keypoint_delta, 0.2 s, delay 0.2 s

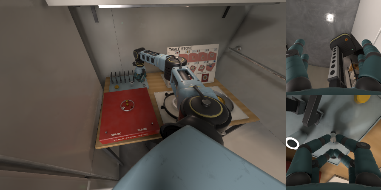R -20 508 639, 0 100 0, 77 0 64, 6, tips 19 -11 130, 19 11 130, -19 6 130, -19 -4 131. L -376 263 -363, -1 100 -8, -28 8 96, 112, tips 19 66 131, 19 -66 131, -19 -66 131, -19 66 131. Base. Head -50 47. Camera 1396, 0 74 68, 100 0 0

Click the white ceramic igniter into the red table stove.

R497455487504501503494501497t500513495i500480490m500481489r500521488 L500500500500500500500500500 B500500500
